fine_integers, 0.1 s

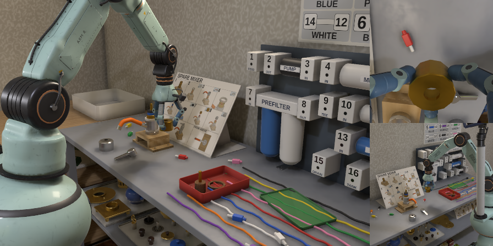R 474 132 146, 1 0 -100, -89 45 -1, 44, tips 0 -29 145, 26 16 146, -27 15 145. Base. Camera -345 -907 547, 63 72 -29, 75 -66 -1
47431,13199,14600,-16487,26649,-99,4434,0,-2948,14487,2633,1551,14553,-2656,1493,14528,0,0,0

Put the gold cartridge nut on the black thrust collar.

49145,17665,17648,-19530,24582,36,2990,0,-167,13195,-948,-519,12240,889,-486,12281,7,2,0
